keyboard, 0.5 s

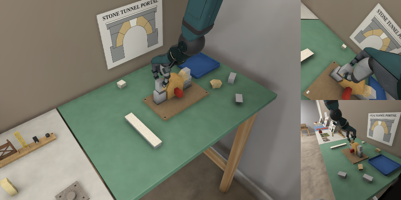R 8 552 682, -3 100 1, -62 -3 78, 11, tips 15 27 124, 15 62 125, 6 44 69. Base. Camera 655, -4 69 73, 100 5 0

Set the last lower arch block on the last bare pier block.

> a2 f11 s1 x11
